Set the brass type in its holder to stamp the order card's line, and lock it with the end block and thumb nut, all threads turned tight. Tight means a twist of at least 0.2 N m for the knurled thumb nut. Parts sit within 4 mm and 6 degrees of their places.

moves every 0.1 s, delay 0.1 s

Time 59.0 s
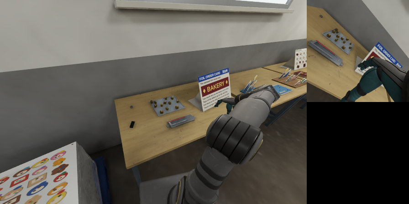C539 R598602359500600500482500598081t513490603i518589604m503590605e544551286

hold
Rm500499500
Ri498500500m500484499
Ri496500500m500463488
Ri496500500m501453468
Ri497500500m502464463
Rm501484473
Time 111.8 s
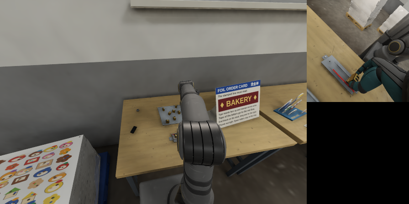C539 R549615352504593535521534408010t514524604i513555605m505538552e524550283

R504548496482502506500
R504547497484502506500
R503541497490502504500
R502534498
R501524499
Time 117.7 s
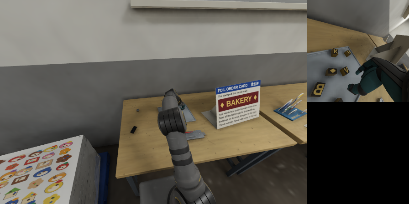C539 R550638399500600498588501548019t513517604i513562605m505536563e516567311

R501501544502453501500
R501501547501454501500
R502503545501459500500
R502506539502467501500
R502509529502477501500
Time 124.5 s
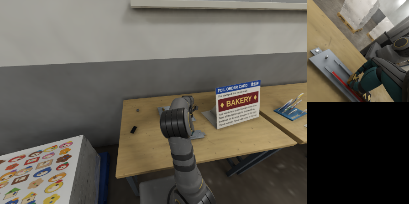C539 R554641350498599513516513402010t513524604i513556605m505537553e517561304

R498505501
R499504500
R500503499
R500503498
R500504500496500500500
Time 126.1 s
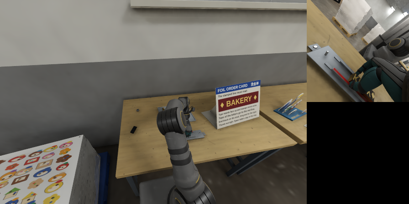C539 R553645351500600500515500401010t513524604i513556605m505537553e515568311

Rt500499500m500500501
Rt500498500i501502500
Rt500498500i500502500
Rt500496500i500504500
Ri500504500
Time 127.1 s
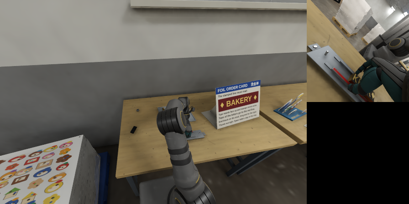C539 R553645351500600500515500401019t513518604i513562605m505536558e515568311

R500491501500499500500
R499484502500496500500
R491480511500485500500m500500501
R482480521500472500500
R475486529500461500500
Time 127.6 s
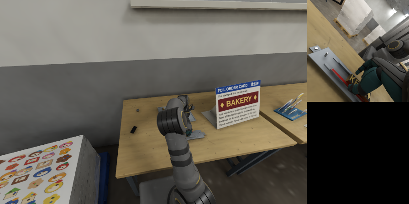C539 R552641352501600500521500402019t513517604i513562605m505536562e515566310

R474493530500456500500
R474498529500454500500
R476500528500454500500
R476500527501454500500
R477500527501455500500
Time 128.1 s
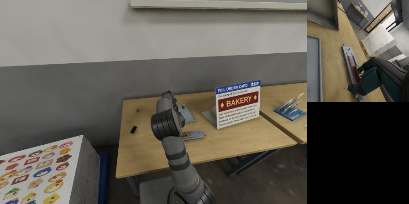C539 R541638364500600500576500435019t513517604i513562605m505536562e509566306

R475500528501455500500
R475501529500457500500
R477505527500463500500
R480509523500471500500
R487511516501482500500
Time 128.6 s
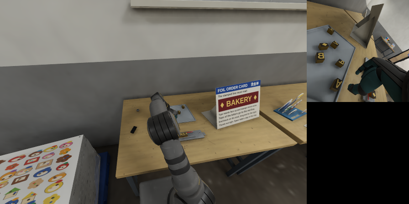C539 R530638377500600500600500495019t513517604i513562605m505536562e507564302

R493510509501491501500
R498507504
hold
hold
R501500500
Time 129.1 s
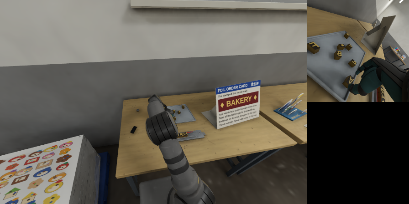C539 R526642381500600500599500512019t513517604i513562605m505536562e506565303

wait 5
R501499500
hold
hold
R501500500
hold
R501501500
R500504501500500499500
R500508501
R500512501
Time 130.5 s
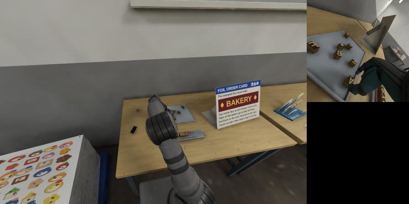C539 R526643381500600500599500512019t513517604i513562605m505536562e506565303

R500513500
R501511500
R501507500
hold
hold
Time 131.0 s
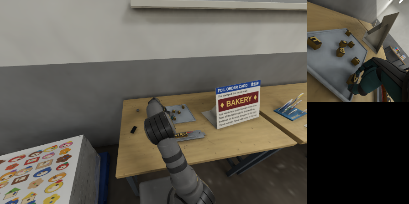C539 R526647381500600500599500512019t513517604i513562605m505536562e505567304

hold
Rt500502500i499498500
Rt500505500i499496500
Ri500496500
Rt500504500i500495500
Rt500504500i500495500
Ri500495500
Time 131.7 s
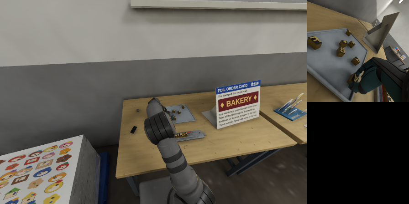C539 R526647381500600500599500512012t513522604i513557605m505536562e505567304

Rt500502499i500498499
Rt500507498i501493498m500500498
Rt501512496i502488496m500500497
Rt501513497
R500499500i502487497m500500497
R500495500m500500497
R501488500
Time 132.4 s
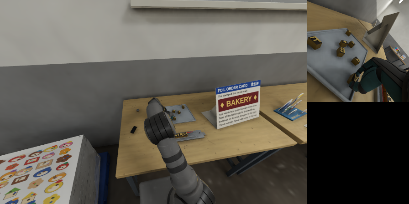C539 R526647381500600500599500512010t513524604i513555605m505536559e505567304

R503476498500505501500i502487496m500500497
R507467494500513501500
R517469485500525502500
R527477477500535503500t501513496i501488496m500500498
R532487472500542504500
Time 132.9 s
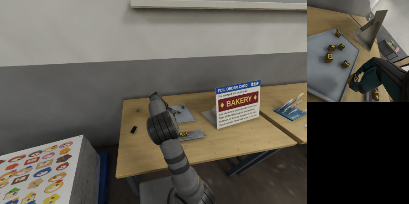C539 R530637378499600501600501493010t513523604i513555605m506537555e507564302

R533494471501544504500
R531498472501545504500m500501499
R531499472502545504500
R530500472502544503500
R531500472502544503500
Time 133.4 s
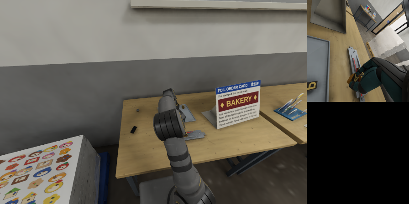C539 R543635365495600506573508433010t513524604i513555605m506537553e512563304

R532501470503543502500
R533503470503540502500
R528508473502532501500
R522513480501522501500
R513515489501512500500
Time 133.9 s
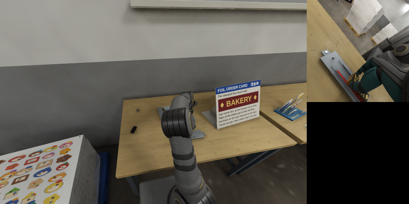C539 R557636353497599513523513404010t513524604i512555605m506538553e518561304

R506514495
R502509499
hold
hold
hold
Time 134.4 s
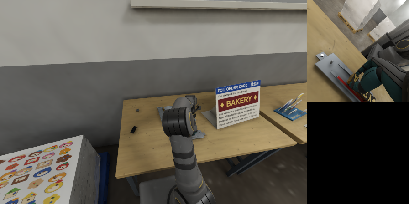C539 R559641351498599514516514402010t513524604i512555605m506538553e519562306

hold
R500500500
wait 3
R498501500499499500500
R496503499
R496504499
R498504499
R500503499
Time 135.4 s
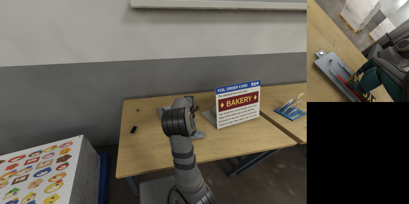C539 R558642351498599513517513402010t513524604i512555605m506537553e518562306

R501503498499500500500
R501503500495500500500
R500504502491500499500
R499505504489500498500
R499505503491500498500
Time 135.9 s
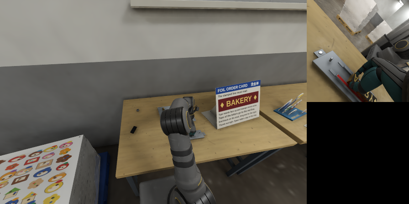C539 R558644351499600506517507402010t513523604i513555605m506538553e518564308

R499503502494500499500
R499501501
R499500500
hold
hold
hold
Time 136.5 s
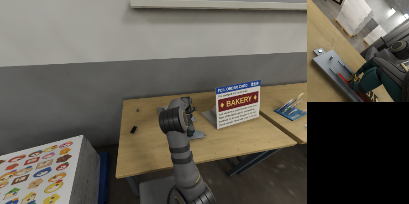C539 R557645351500600499517499401010t513523604i513555605m506538553e517568312

Rt501509498i502491498
R500500500t500503499i500497499
Rt500499500i500501500
Rt500499500i500501500
Rt500498500i500502500
Rt500498500i500502500
Rt500496500i500505500m500500501
Rm500499505
Rm500499506
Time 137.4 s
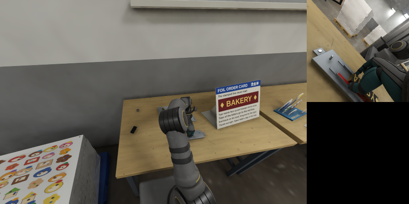C539 R557645351500600499517499401016t513520604i513559605m506538553e517568312

Rm500499506
Rm500500505
hold
R501498501
R501491501500499500500
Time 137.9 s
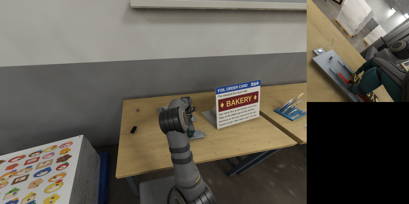C539 R557645351500600499517499401019t513518604i513562605m506536561e517568312

R499484503500497500500
R494480513500485500500
R488481525500472500500
R484487535500461500500
R483493537500457500500
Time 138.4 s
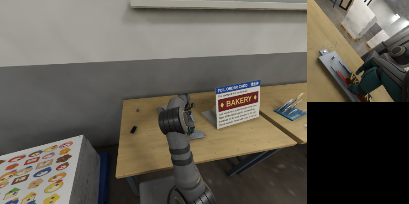C539 R555639355501600500532499405019t513517604i513562605m506536562e516567311

R483498535500456500500
R484499532500455501500
R486500530501455501500
R487500530501455500500
R487500529501455500500
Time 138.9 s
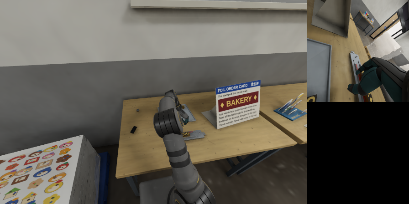C539 R548638370500600499584500446019t513517604i513562605m506536562e512567309

R486500530501455500500
R487500529501455501500
R486500530501455500500
R486500531501455500500
R485500532501456500500
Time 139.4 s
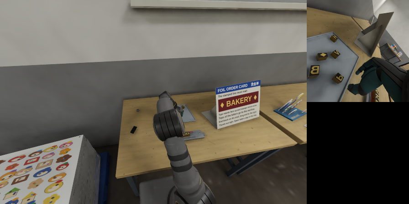C539 R542638383500600499599500512019t513517604i513562605m506536562e512563304

R485501534501456501500
R485502535501458501500
R486505533501465501500
R488508528501473501500
R493510518501483501500
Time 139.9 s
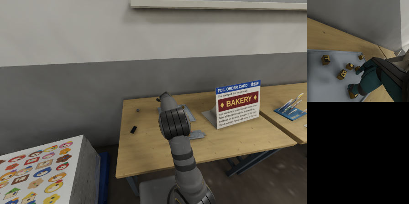C539 R535638398500600499572500570019t513517604i513562605m506536562e516562305

R497510510501491501500
R499507503
R500504501
R501501500500500500500
hold
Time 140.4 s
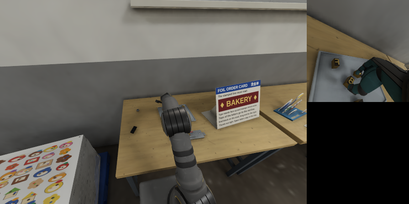C539 R532642403499600500560500580019t513517604i513562605m506536562e518564308

R501500500
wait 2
R501504500
R501508500500501500500
R501512499
R500512500
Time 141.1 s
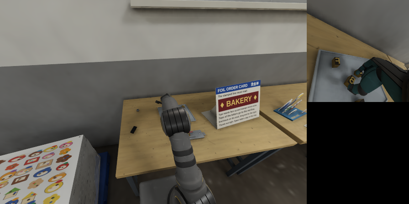C539 R533644403500600500561500580019t513517604i513562605m506536562e517565308

R500510500
R500506500
R501503500
hold
hold
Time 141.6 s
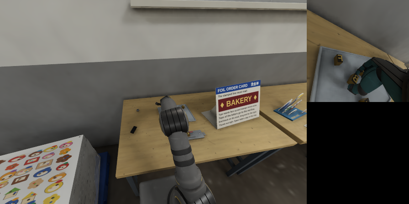C539 R533647403500600500561500579019t513517604i513562605m506536562e516566310

R500500500
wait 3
Rt500505500i500495500
hold
Ri500495500
Rt500504500i500495500
Ri500495500
Rt500501499i501497499
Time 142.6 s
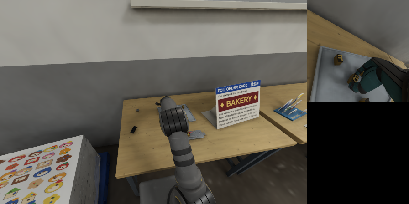C539 R533648403500600500561500579012t513522604i513557606m506536562e516566310

Rt500506499i501493498m500500499
Rt501512497i502488496m500500497
R500497500t501514496i502488496
R500493500t501514496i502487496m500500497
R501484499500499500500m500500497
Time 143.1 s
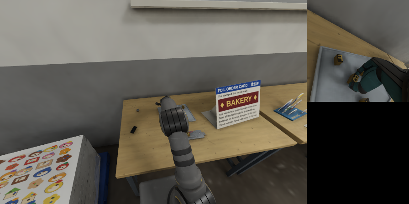C539 R533647402500600500561500579010t513523604i514555605m506537559e516566309

R503473497500497500500
R509467487499493501500m500500497
R519471471498486502500
R528480456497480502500
R533489447496475502500m500500498
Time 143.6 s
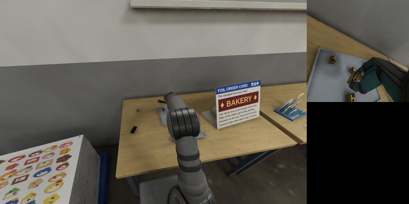C539 R537636396499600498552502586010t513523604i514555605m506537555e521559303

R534496444495472502500
R535499443495470502500
R534500444495470501500m500501499
R534499445495472501500
R531500448496475501500
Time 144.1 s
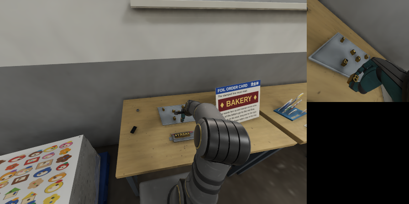C539 R551635372499600491511509599010t513523604i514555605m506537553e535550284

R528502453496479501500
R523507462497484500500
R517513473498490500500
R511516483498495500500
R505516492499498500500
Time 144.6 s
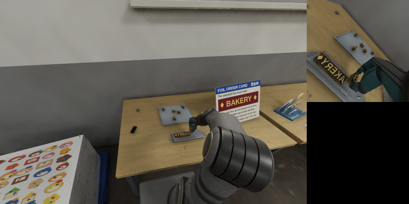C539 R562637354502599487485513598010t513523604i514555605m506538553e537548275

R502511497499499500500
R500506500
hold
hold
hold
Rt502513496
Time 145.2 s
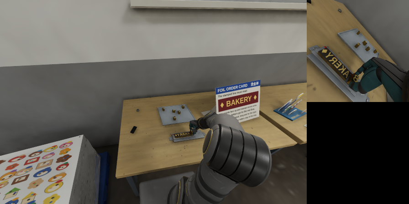C539 R563641352502599486484514598010t513523604i514555605m506538553e537549276

hold
hold
R499502501500502500500
R498504501500504500500
R498505501
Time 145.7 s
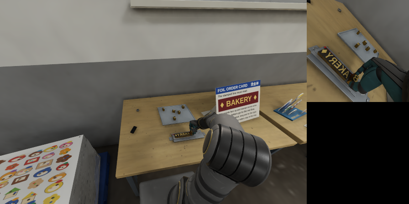C539 R563642353502599486485514598010t514523604i513555605m506538553e537549276

R499504501
R500503502
R500503502
R500503501504500501500
R500504499508500501500
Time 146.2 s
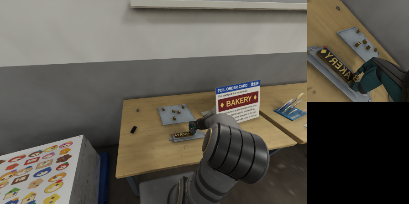C539 R562644353501599486487514598010t514523604i513555605m506538553e538549277

R500504497511500502500
R500504496510500501500
R500504497
R499503499503500500500
hold
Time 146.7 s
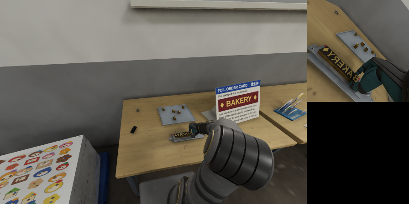C539 R562645352500600499487501599010t514523604i513555605m506538553e537548275

hold
hold
R500501500t502510498i501490498
Rt500503499i500497499
Rt500499500i500501500
Rt500499500i500501500
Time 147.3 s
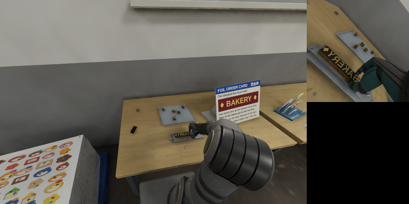C539 R562645352500600500487500599011t514523604i513555605m506538553e537548275

Rt500498500i500502500
Rt500498500i500503500
Rt500496500i500504500
Rt500497500i500505500
hold
